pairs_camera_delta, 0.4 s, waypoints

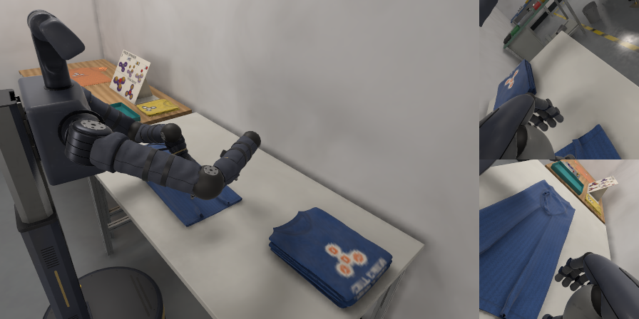R -35 56 1317, 0 83 56, -60 -45 67, 51, tips 15 14 125, 21 80 125, 4 79 126, -12 80 122, -27 82 110. L -188 116 1205, 0 83 56, -65 -42 63, 50, tips 15 -14 124, 21 -79 126, 4 -79 125, -13 -80 122, -28 -82 109. Base. Camera 876, 5 -85 -52

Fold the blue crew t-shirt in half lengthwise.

R: position x=-4 y=+72 z=+47 rotation rx=-0.3 ry=-0.7 rz=+0.1 grip=-1 thumb thumb_x=+0 thumb_y=-1 thumb_z=+0 index index_x=+0 index_y=+1 index_z=+0 middle middle_x=+0 middle_y=+0 middle_z=+0 ring ring_x=+0 ring_y=+0 ring_z=+0 | L: position x=-5 y=+73 z=+46 rotation rx=-0.2 ry=+0.1 rz=+0.3 grip=-1 thumb thumb_x=+0 thumb_y=+0 thumb_z=+0 index index_x=+0 index_y=+0 index_z=+0 middle middle_x=+0 middle_y=+0 middle_z=+0 ring ring_x=+0 ring_y=+0 ring_z=+0 | base forward=+0 left=+0 turn_left=+0.0
